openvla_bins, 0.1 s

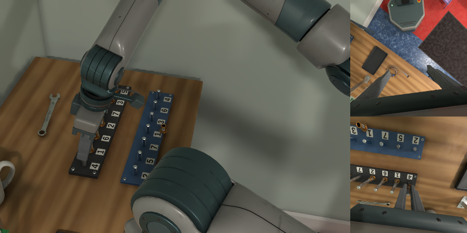R -212 82 1056, -27 68 68, -17 66 -73, 13. L -8 262 566, -6 74 67, 58 57 -58, 128. Camera 842, 6 -74 -67

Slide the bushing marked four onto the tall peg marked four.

128 132 131 128 128 128 0 128 128 128 128 128 128 255
